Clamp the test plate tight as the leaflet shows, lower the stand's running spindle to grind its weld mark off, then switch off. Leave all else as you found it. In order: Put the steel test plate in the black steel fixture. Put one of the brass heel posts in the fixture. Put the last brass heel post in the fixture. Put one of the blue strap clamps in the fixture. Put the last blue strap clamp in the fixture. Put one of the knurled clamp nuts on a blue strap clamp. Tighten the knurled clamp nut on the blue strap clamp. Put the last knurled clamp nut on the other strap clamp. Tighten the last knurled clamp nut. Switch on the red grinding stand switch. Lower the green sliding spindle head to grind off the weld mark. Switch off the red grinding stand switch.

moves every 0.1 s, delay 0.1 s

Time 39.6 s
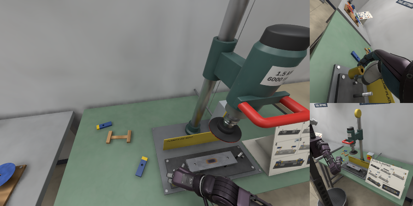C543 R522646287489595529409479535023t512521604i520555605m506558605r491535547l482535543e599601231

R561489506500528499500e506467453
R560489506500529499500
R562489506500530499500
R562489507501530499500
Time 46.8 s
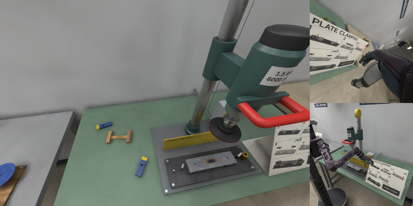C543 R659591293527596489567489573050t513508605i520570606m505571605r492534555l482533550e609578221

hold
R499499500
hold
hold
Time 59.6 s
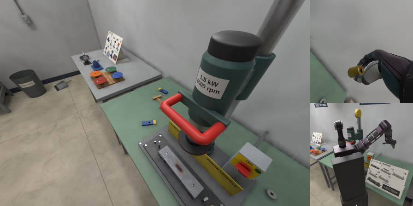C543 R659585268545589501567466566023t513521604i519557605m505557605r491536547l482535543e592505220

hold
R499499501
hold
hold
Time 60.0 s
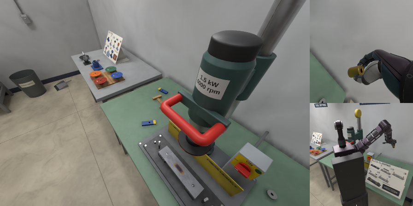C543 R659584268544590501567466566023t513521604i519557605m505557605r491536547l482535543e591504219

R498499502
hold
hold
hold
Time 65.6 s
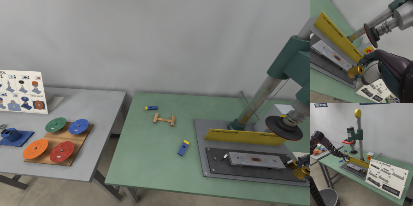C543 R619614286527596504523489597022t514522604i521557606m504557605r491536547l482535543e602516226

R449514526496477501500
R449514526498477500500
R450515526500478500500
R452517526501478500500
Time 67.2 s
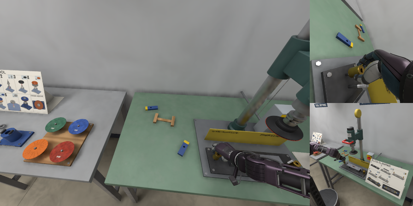C543 R574650315518596522450490586023t513522605i521557605m504557605r491536547l482535543e613567247

hold
hold
hold
R500500500
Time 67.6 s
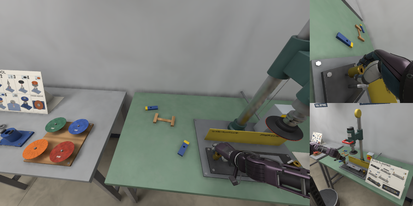C543 R574650315518596522450490586023t513522605i521557605m504557605r491536547l482535543e613567247

hold
hold
Ri497489497m501493498
hold
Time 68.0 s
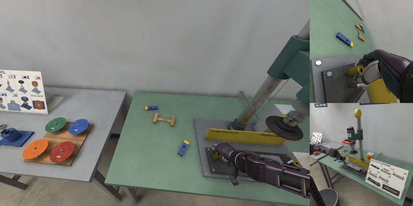C543 R574650315518596522450490586023t513522605i521557605m504557605r491536547l482535543e613567247

hold
R499501500499500500500
R499503500498500500500
R499503500
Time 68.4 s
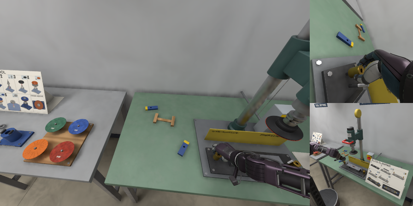C543 R574651315518596521450491586023t513522605i520557606m505557605r491536547l482535543e613568247

R499502500
R499503500
R498504500
R498504500
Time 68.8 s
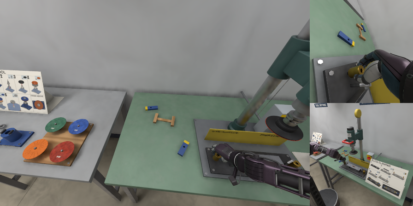C543 R574652315518596520450491586023t513522605i520557606m505557605r491536547l482535543e612569247

R499505500
R499505500
R499505500
R499505500
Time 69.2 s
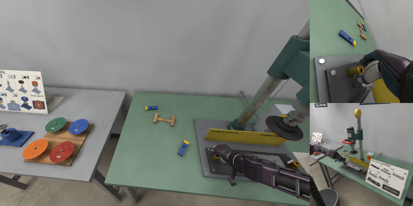C543 R574655315517596520450491586023t513522605i520557606m505557605r491536547l482535543e612572246

R499505500
R499504499
hold
hold
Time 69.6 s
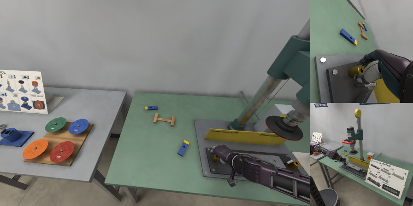C543 R574657315518596520450491586023t513522605i520557606m505557605r491536547l482535543e612574246

R499501500
hold
hold
R499499500
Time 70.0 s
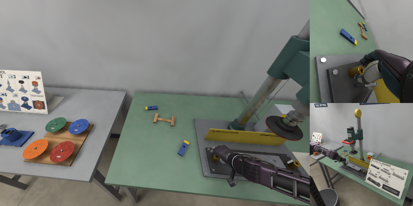C543 R574657315518596520450491586023t512522605i520557605m505557605r491536547l482535543e612574246

hold
hold
hold
R499499500
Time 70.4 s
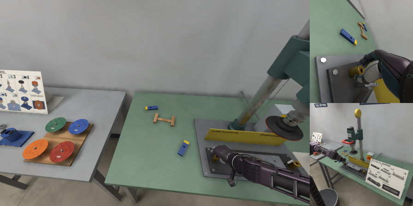C543 R574657315518596520450491586023t513522605i520557606m505557605r491536547l482535543e612574246

hold
hold
hold
R499500500t501515496i499491498m500494498
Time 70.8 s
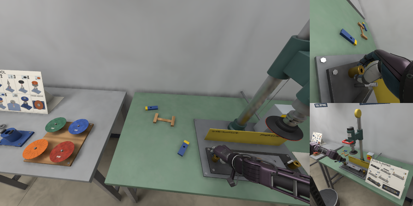C543 R574657315518596520450491586023t513522605i520557606m505557605r491536547l482535543e612574246

Rt501506498i499496499m500497499
Rt500499500i500501500m500501500
Rt500497500i500503500m500503500
Rt500496500i500505500m500505500
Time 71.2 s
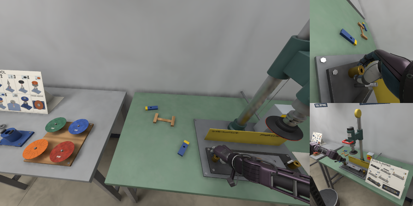C543 R574657315518596520450491586026t513520605i520558606m505559606r491536547l482535543e612574246

Rt500494500i500506500m500506500r500500502l500498502
Rt500496500i500504500m500503500r500499503l500499502
Rt500498500r500498506l501498505
R499499500t500498500i500502500m501502500r500500504l501499503
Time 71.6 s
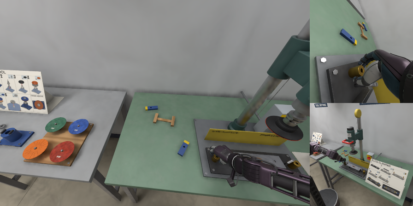C543 R574657315518596520450491586036t512515605i520564606m505564606r491535549l481534544e612574246

R498491501t500496500i500504500m501504500r500500503
R495482502500500499500r500500502l500500501
R483474510500499498500l500500501
R468470518500497497500t500497500i500502500m500502500r500500502l500500501
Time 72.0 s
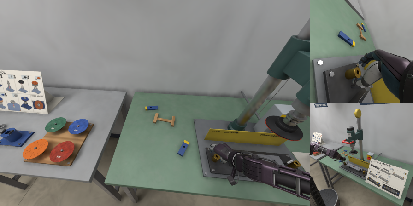C543 R573652315519596520450492586043t512512605i520567606m506567606r492534553l482533548e612571247

R455478525499493497500t500497500i500503500m500503500l500500501
R449490528499487496500l500500501
R446502527499481496500r500499501l500500501
R447511524499476496500l500500501
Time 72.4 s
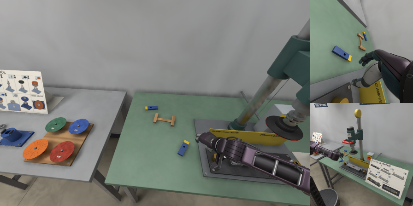C543 R555644326520596522438495579049t512509605i520570606m506570606r492534555l482533549e608581253

R457518517499478497500
R470523511499482497500l501500501
R484523505500489498500
R493518502
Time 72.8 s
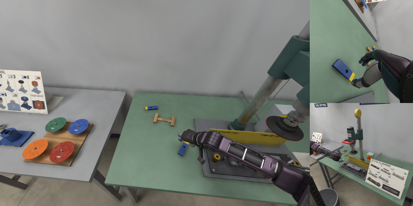C543 R539653333518595525418501558049t512508605i520570606m506570606r492533556l482533550e599594264

R498511499
R499505499
hold
hold
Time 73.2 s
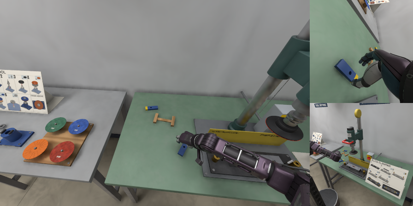C543 R538657333518595526417500556049t512508605i520570606m506570606r492533556l482533550e596597265

hold
R500509499t500502500m500499500
R500519499t501507499i500497499m500496499r500501499l500500499
R500523499t500503500i500499500m500498500r500501500l500499500
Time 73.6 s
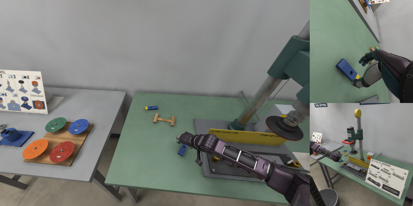C543 R538660333518595526417500556048t512509605i520570606m506570606r492533556l482533550e596598265

R499522499t500507499i500496499m500495499r500500499l500500499
R499516500t500501500i500499500m500499500r500500501l500500501
R499510500t500507500i500496500m500496500r500500499l500500499
R499505499t500500501i500497500r500500501l500500501
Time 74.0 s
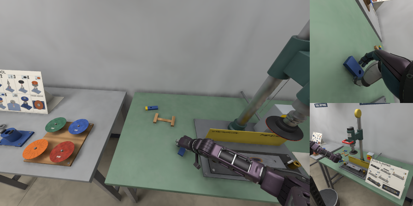C543 R538667333518595526417500556039t513515604i520567605m506566605r492534555l482533550e593601265

Rt500505500i500497500m500497500r500500499l500500499
R500501499499500500500t500498500m500499500r500500501l500500501
Rt500504500i500495500m500495500
Rt500504500
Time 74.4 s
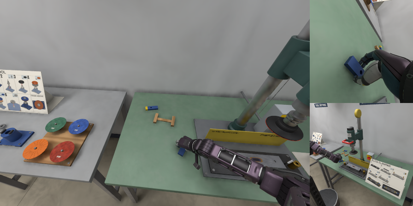C543 R538668333517595526417500556034t513517604i520565605m506563605r492534555l482533550e593602265

Rt500504500m500495500
Rt500499500i500495500
Rm499500500
Ri500495500
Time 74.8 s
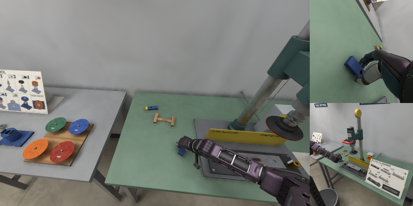C543 R538668333517595526417500556029t513519605i520561605m506560606r492534556l482533550e593602265

Ri500495500
hold
Rt500504499i500498499m500498499
Rt501511498i500495499m500495499r500500498l501500498
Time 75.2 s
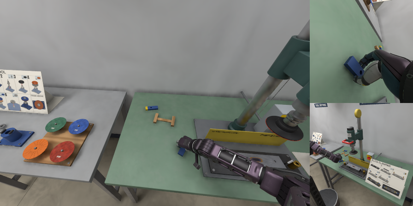C543 R538668333517595526417500556029t513518605i520559606m505560605r492534556l482533550e593602265

Rt501517496i499492498m500492498
Rt501518495i499491498m500491497r500500497
Ri499490498m500491497l501500498
Rr500500498
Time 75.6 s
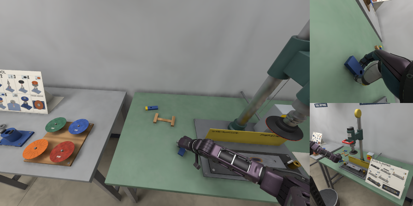C543 R538668333517595525417500556025t513521604i519559605m505559605r492534553l483533548e593602265

Rr500500498l500500498
Rm500491497r500500498l500500498
hold
Rr500500498l500500498
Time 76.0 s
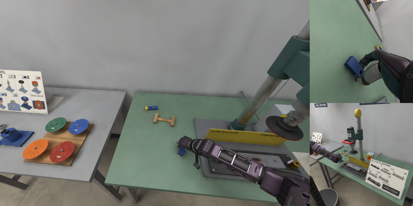C543 R538668333517595526417500556025t513521604i519558605m505559605r492534551l482533546e593602265

R500498499
R500492499
R501481500500502500500t501514497i500491498m500492498r500501498l500501499
R503470499501506500500t501516496m500491497
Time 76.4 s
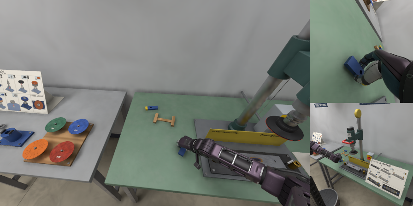C543 R539666332518595525418500557025t513521604i520558605m505559605r492534550l482533544e593601264

R511460495502514500500t502517495i499490497
R520456491502521501500r500501499l500501499
R527459488502525501500i498491498
R530466487502526500500
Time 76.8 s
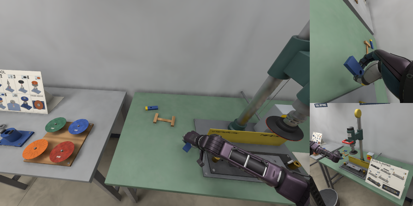C543 R545650330522595523433498574025t513520604i520558605m506558605r492535548l482534543e599596260

R531471486501526500500
R532475486500526500500m499491497r499501499l500501500
R533480485499526499500
R535485485499526499500
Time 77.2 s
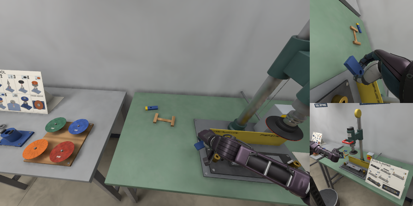C543 R559639324528595514464497593025t514521604i520558606m505558605r492536547l482535543e605588254

R539490484498527500500
R540494484498526500500e512468493
R537502485498521500500
R530508488499514500500
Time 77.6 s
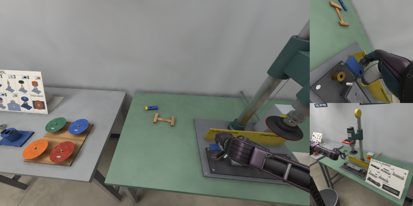C543 R575636317531595501500499600025t514520604i519558606m505558605r491536547l481535543e610578250

R518512492499508500500
R508512496
R501508499
R499503500t500517495
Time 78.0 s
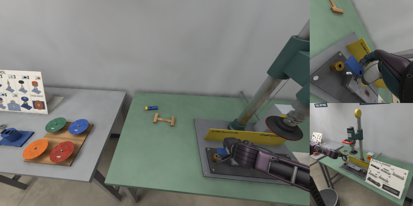C543 R582641314530595497510500599025t514520604i519558606m505558605r491536547l481535543e611573248

hold
hold
R499499499
hold
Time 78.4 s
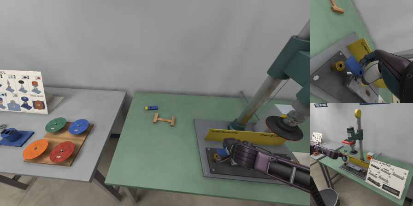C543 R582641314530595497510500599025t514520604i519558606m505558605r491536547l481535543e611573248

hold
hold
R498500500500499500500
R498502501499497500500
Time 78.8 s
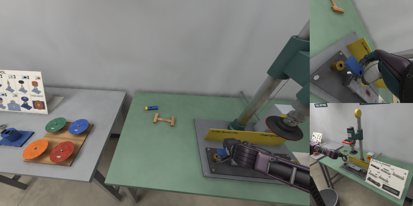C543 R582642314530595497510500599025t513520604i519558606m505558605r491536547l481535543e611573248

R499503501499497500500
R499502501
R499502500t499517495i500491497
R499503499
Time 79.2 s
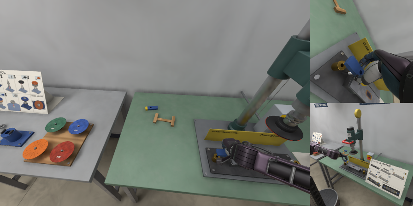C543 R582643315530595497507501600025t513520604i519558606m505558605r491536547l481535543e611574248

R499504499
R498505500
R498505500
R499505500
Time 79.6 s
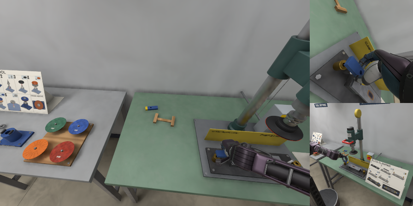C543 R582646314530595497507501600025t512520604i521558605m505558605r491536547l481535543e611576248

R499505500
R499505500
R498504500
R498504499
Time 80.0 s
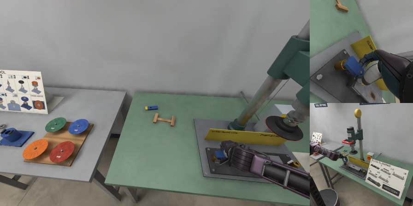C543 R582648315530595497507501600025t512520604i521558605m505558605r491536547l481535543e610578247

R499505499t502517495
R499505500
R499505500
R499504500
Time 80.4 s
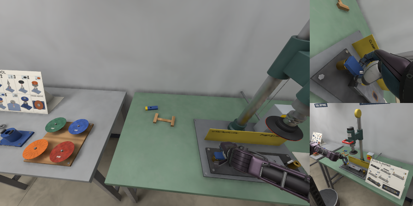C543 R582651315530595497507501600025t513520604i521558605m505558605r491536547l481535543e610580247

R499503499
hold
hold
R499501500t501513497i499494499m500493498
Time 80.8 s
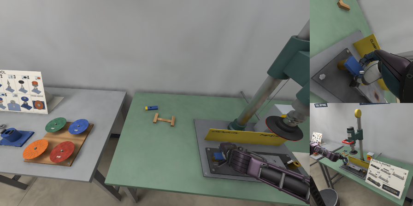C543 R582652314530595497507501600025t513520604i521558605m505558605r491536547l481535543e609581247

Rt500505499i500498499m500498499
Rt500499500i500501500m500501500
Rt500497500i500503500m500503500
Rt500496500i500504500m500504500
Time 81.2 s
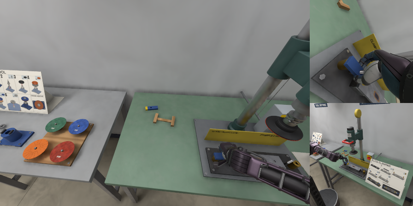C543 R582652315530595497507501600028t513519604i521559605m505559605r491536547l481535543e609581247

hold
Rr500500501l500500501
Rm500501500r500499504l500498502
R499497500t500495500i500505500m500505500r501497504l501498505
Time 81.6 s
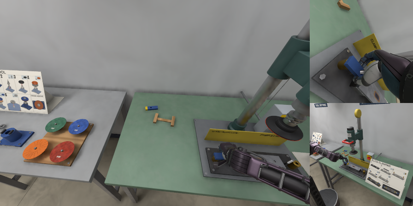C543 R582652315530595497507501600034t513516604i521562605m505563605r491536548l481535543e609581247

R498488501i499505500r500499505l500499503
R497478504501500501500
R492466513508501503500r500500503l500500501
R485459523516503507500t500497500i500504500m500503500r500499502
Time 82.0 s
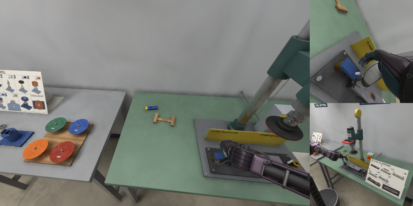C543 R582646316529596499507499600044t512511604i520567605m505567605r491534553l481534547e610578247

R479465534519504511500t500497500m500503500r500500502l501500501
R476476543518503515500l500500501
R475486548514503519500r500500501l500500501
R476495550509503521500l500500501
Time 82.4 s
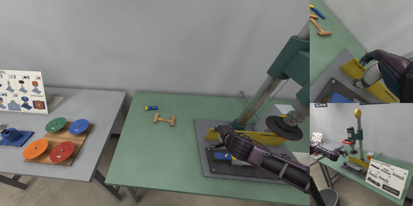C543 R573633332512597522515476596049t512508604i520571605m505570605r491534555l482534548e609581249

R477506551501503522500
R478516552495503522500e473529536
R481524551491504520500l501500501
R484529547489504516500
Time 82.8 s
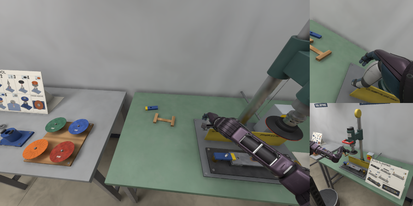C543 R563636353483596521526484595050t512508604i520571605m505570605r492534555l482534549e599595260

R487527537492502510500
R491520525l500499501
R495511512
hold
